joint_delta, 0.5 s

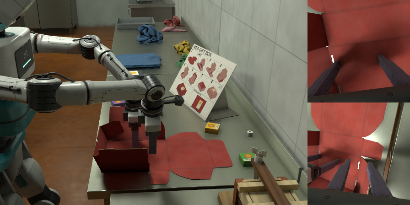R joints 95 36 -103 61 -62 75 -159, 591 -211 137, 1 36 -93, -2 -93 -36, 44. L joints 88 -2 -113 56 102 -70 55, 534 -9 15, 1 0 -100, -1 -100 0, 102. Torso joints 364. Base. Camera 541 -1266 750, 5 92 -40, 100 -6 -1

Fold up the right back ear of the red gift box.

R465428405451394407534499 L475486492477496514494500 T498 B500500500
